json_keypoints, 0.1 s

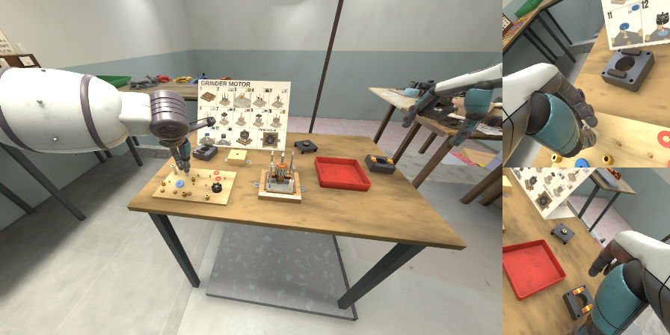R 725 -450 220, 0 1 -100, 87 49 0, 63, tips 21 1 153, 21 114 155, 9 55 93. L 722 279 56, 0 0 -100, -76 -65 0, 2, tips 22 -46 153, 34 -68 155, 9 -69 154. Base. Head 4 38. Camera 265 6 418, 79 6 -61, 7 -100 0
{"right": {"points": [724.4, -450.7, 339.8, 688.3, -470.2, 219.7, 761.1, -429.8, 220.1], "thumb": [21.1, 0.9, 153.2], "index": [21.0, 114.4, 154.6], "middle": [8.5, 54.7, 92.7]}, "left": {"points": [722.1, 278.6, 176.1, 713.3, 271.5, 56.1, 730.3, 286.0, 56.0], "thumb": [21.7, -45.8, 153.1], "index": [34.0, -68.2, 154.6], "middle": [9.3, -68.9, 154.3]}, "base": [0.0, 0.0, 0.000], "head": [0.075, 0.661]}

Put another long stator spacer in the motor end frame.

{"right": {"points": [724.5, -451.0, 339.7, 688.6, -470.3, 219.5, 760.9, -430.1, 219.9], "thumb": [21.1, 1.2, 153.2], "index": [21.1, 114.2, 154.6], "middle": [8.6, 54.3, 92.2]}, "left": {"points": [722.1, 278.1, 187.1, 714.2, 271.8, 67.1, 729.4, 284.7, 67.0], "thumb": [21.8, -50.0, 151.6], "index": [33.1, -66.3, 154.0], "middle": [9.1, -66.4, 153.2]}}
